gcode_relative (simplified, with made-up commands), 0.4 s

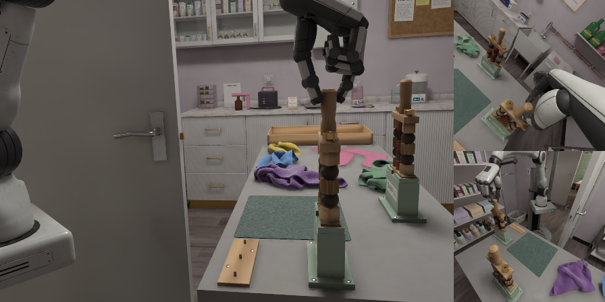R 532 -504 1141, -1 0 -100, 77 -64 0, 10, tips 17 44 177, 23 87 178, 9 63 99, -14 59 88, -31 58 79. Base. Camera -71 -904 1187, 65 74 -20, 74 -67 -5

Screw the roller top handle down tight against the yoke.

G91 G1 X-0.1 Y0.6 Z-0.4 A0.0 B0.0 C0.0 S15.7
M100 (thumb) -9.7 -15.4 3.0
M100 (index) 4.3 14.7 3.1
